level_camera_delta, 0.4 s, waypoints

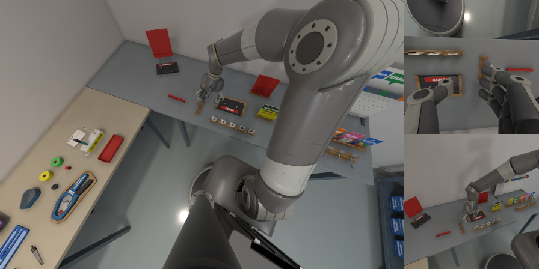R 41 645 477, -8 100 2, -92 -9 38, 46, tips 0 -41 176, 30 28 178, 0 28 178, -30 28 178. Base. Camera 817, 0 93 36, 100 0 0

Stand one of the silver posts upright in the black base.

R436536507502497502481t500516497i500491498m500491498r500491498
